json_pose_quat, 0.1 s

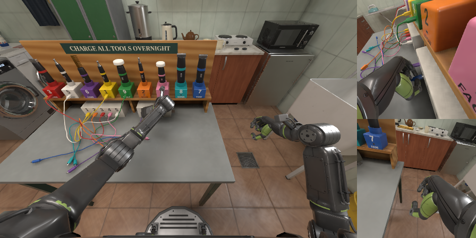R 447 -339 114, 17 43 -89, 96 -28 5, 17, tips 17 25 107, 17 69 107, 6 44 74, -10 40 66, -21 39 60. L 634 176 35, 42 7 -90, 9 -100 -4, 1, tips 18 -35 107, 19 -57 109, 6 -44 70, -10 -40 62, -21 -40 56. Base. Head 0 46. Camera 102 -2 556, 69 0 -72, 0 -100 0
{"right": {"position": [0.447, -0.339, 0.114], "rotation": [0.121, -0.773, -0.589, -0.202], "gripper": 0.017, "thumb": [0.017, 0.025, 0.107], "index": [0.017, 0.069, 0.107], "middle": [0.006, 0.044, 0.074], "ring": [-0.010, 0.040, 0.066], "little": [-0.021, 0.039, 0.060]}, "left": {"position": [0.634, 0.176, 0.035], "rotation": [0.028, -0.975, -0.039, -0.218], "gripper": 0.001, "thumb": [0.018, -0.035, 0.107], "index": [0.019, -0.057, 0.109], "middle": [0.006, -0.044, 0.070], "ring": [-0.010, -0.040, 0.062], "little": [-0.021, -0.040, 0.056]}, "base": [0.000, 0.000, 0.000], "head": [0.000, 0.801]}

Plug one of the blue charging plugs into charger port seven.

{"right": {"little": [-0.022, 0.040, 0.059]}, "left": {"position": [0.635, 0.176, 0.034], "rotation": [0.028, -0.975, -0.040, -0.218], "gripper": 0.000, "thumb": [0.021, -0.057, 0.091], "index": [0.024, -0.035, 0.092], "middle": [0.006, -0.044, 0.067], "ring": [-0.010, -0.040, 0.059], "little": [-0.020, -0.040, 0.054]}, "head": [-0.002, 0.800]}
